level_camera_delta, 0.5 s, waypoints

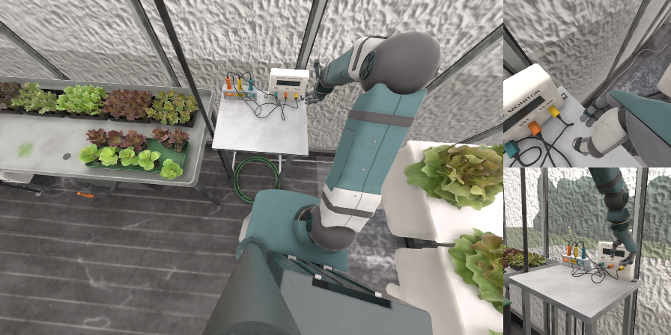R 259 648 609, -55 78 28, 83 51 22, 29, tips 15 25 124, 23 69 125, 7 69 125. Camera 773, 0 93 36, 100 0 0

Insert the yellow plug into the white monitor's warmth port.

R505508450548470469508t500495500i500505500m500504500
